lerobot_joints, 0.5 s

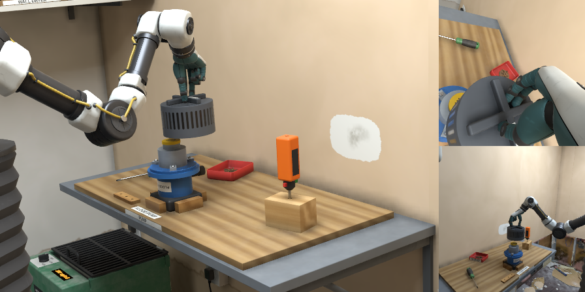R joints 44 24 94 34 -101 -10, 572 -340 324, 0 0 -100, 96 28 0, 28, tips 15 25 124, 24 67 126, 6 68 125, -10 43 55, -22 41 51. Torso joints 449. Base. Camera -1112 -1277 640, 87 44 -23, 43 -90 -7
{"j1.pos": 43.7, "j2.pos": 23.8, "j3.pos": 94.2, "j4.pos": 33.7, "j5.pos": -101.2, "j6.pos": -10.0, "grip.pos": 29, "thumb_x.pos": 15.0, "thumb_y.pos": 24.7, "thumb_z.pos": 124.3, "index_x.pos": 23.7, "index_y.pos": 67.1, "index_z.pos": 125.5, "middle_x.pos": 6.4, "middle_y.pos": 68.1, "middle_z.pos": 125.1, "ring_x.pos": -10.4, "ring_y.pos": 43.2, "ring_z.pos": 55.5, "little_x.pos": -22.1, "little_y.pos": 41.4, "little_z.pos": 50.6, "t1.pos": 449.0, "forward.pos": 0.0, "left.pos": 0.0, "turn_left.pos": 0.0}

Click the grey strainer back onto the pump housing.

{"j1.pos": 42.5, "j2.pos": 14.4, "j3.pos": 97.5, "j4.pos": 24.7, "j5.pos": -103.5, "j6.pos": -9.3, "grip.pos": 13, "thumb_x.pos": 17.1, "thumb_y.pos": 44.9, "thumb_z.pos": 118.6, "index_x.pos": 22.6, "index_y.pos": 55.3, "index_z.pos": 122.6, "middle_x.pos": 6.3, "middle_y.pos": 58.3, "middle_z.pos": 121.3, "ring_x.pos": -10.7, "ring_y.pos": 43.5, "ring_z.pos": 55.4, "little_x.pos": -21.3, "little_y.pos": 40.6, "little_z.pos": 51.0, "t1.pos": 449.1, "forward.pos": 0.1, "left.pos": -0.1, "turn_left.pos": 0.0}
